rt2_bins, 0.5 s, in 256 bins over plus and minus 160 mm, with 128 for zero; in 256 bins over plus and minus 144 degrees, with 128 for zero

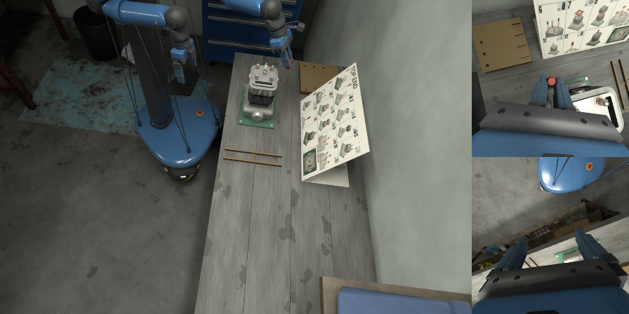R 218 -222 192, 10 0 -99, 0 100 0, 94. L 573 -10 212, 51 -6 -86, -13 -99 -1, 18. Base. Camera 663 -1009 1046, -12 50 -86, 93 37 8

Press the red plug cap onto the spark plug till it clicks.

0 128 128 128 128 128 128 0 84 79 180 128 128 124 255 128 128 128
